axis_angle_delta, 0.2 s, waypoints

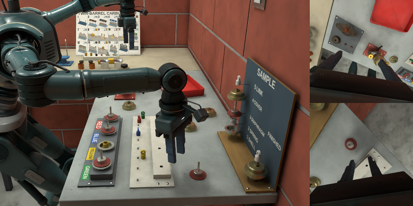R 431 -589 69, 7 -6 -100, -75 -66 -1, 39. L 466 120 205, 0 0 -100, 0 -100 0, 110. Base. Camera 186 -1189 504, 27 87 -41, 96 -29 0

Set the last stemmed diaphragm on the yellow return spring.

right position: 5.6 -1.8 -0.3; rotation: 0.50 0.36 -0.79 8.6
left position: 0.0 0.0 0.0; rotation: -0.31 0.95 0.02 0.1
base: 0.0 0.0 0.0
